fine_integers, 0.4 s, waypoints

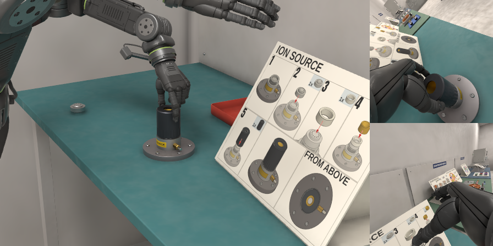R 513 -285 388, 80 17 -58, 36 -90 24, 81, tips 13 -10 103, 18 89 104, 3 90 105, -11 90 102, -24 88 86. L 501 63 96, 0 2 -100, -14 99 2, 33, tips 12 -8 105, 13 -70 105, 5 -37 55, -8 -34 50, -18 -34 45. Base. Camera 47 -1139 575, 35 86 -37, 92 -38 0
51333,-28518,38785,26721,6836,14145,8060,1252,-1037,10328,1775,8900,10427,330,8962,10528,-1055,8991,10218,-2365,8785,8576,50147,6341,9587,2238,-31319,-314,3283,1182,-801,10465,1337,-7028,10527,531,-3659,5528,-779,-3355,4975,-1768,-3388,4498,0,0,0

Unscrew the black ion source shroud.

51369,-28548,38769,26713,6832,14145,8060,1252,-1034,10329,1776,8898,10428,330,8961,10529,-1056,8989,10218,-2365,8784,8576,50022,6364,9618,14209,-27933,-121,1823,1464,-2935,10157,1496,-4730,10132,532,-3764,5301,-845,-3446,4759,-1786,-3480,4294,4,-12,2
